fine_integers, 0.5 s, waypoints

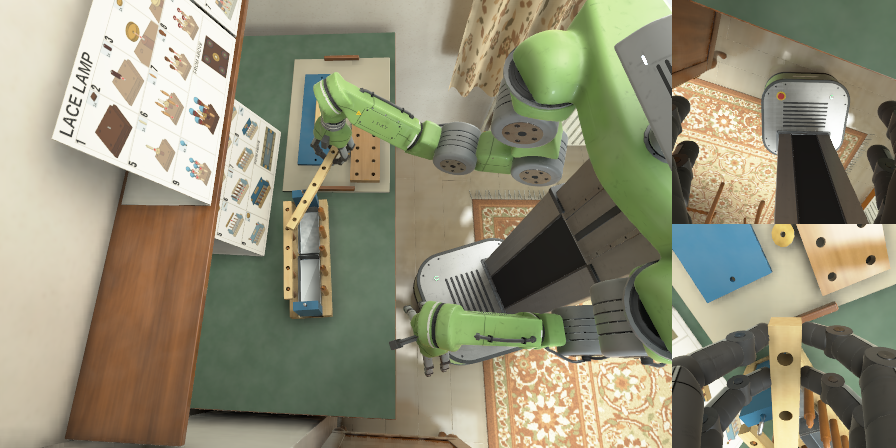R 449 -411 177, 10 -2 -99, -75 66 -9, 15, tips 18 -14 146, 18 17 146, -18 17 146, -18 -15 146. L 374 120 177, 1 0 -100, 0 -100 0, 126, tips 18 74 147, 18 -74 147, -18 -74 147, -18 74 147. Base. Camera 514 168 1213, -2 -34 -94, -96 27 -8
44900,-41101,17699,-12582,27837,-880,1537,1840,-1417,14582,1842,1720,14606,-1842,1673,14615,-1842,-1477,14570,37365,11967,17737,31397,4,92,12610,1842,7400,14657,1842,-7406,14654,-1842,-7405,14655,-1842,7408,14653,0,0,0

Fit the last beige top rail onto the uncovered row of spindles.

51155,-29282,15628,-18476,24586,-1273,42,1838,973,13269,1842,-1797,12587,-1842,-1837,12594,-1842,1827,12670,37394,12011,17739,31393,-2,102,12610,1842,7401,14657,1842,-7406,14654,-1842,-7406,14654,-1842,7409,14653,1,-14,-3
